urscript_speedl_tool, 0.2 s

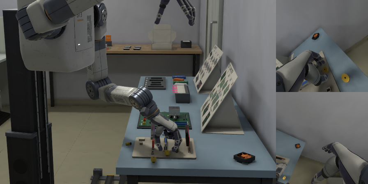R 122 95 1453, 0 100 0, 96 0 -29, 96, tips 15 -12 123, 21 106 124, 4 106 125, -13 107 122, -28 104 102. L 112 590 1576, 0 100 0, -100 0 6, 35, tips 15 -22 124, 23 -72 125, 6 -72 125, -10 -40 66, -22 -39 60. Base. Camera 1431, 0 23 97, 100 0 0

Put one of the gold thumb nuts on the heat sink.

speedl(in_tool([0.000, 0.000, 0.000, 0.00, 0.00, 0.00]), a=5) # right
rq_move(0) # right
set_thumb([0.000, 0.000, 0.000]) # right
set_index([0.000, 0.000, 0.000]) # right
set_middle([0.000, 0.000, 0.000]) # right
set_ring([0.000, 0.000, 0.000]) # right
set_little([0.000, 0.000, 0.000]) # right
speedl(in_tool([-0.003, 0.001, 0.043, 0.00, 0.00, 0.00]), a=5) # left
rq_move(179) # left
set_thumb([0.000, 0.000, 0.000]) # left
set_index([0.000, 0.000, 0.000]) # left
set_middle([0.000, 0.000, 0.000]) # left
set_ring([0.000, 0.000, 0.000]) # left
set_little([0.000, 0.000, 0.000]) # left
set_base([0.000, 0.000, 0.00])
